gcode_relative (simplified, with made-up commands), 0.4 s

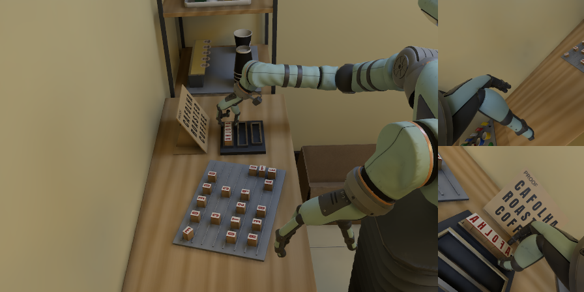R 543 -473 43, 0 1 -100, 100 -1 0, 19, tips 12 17 104, 13 60 106, 6 37 55. L 392 324 392, 0 0 -100, -100 0 0, 81, tips 13 10 103, 18 -89 104, 3 -89 105. Base. Camera 491 738 903, 6 -78 -62, -100 -3 -6

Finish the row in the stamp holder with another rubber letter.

T1 G91 G1 X0.5 Y17.7 Z32.2 A0.0 B0.0 C-1.0 S18.5
T1 M100 (thumb) 0.9 2.2 0.0
T1 M100 (index) 0.0 -0.7 -1.0
T1 M100 (middle) -0.7 -1.6 3.6
T2 G91 G1 X-0.1 Y-0.3 Z0.2
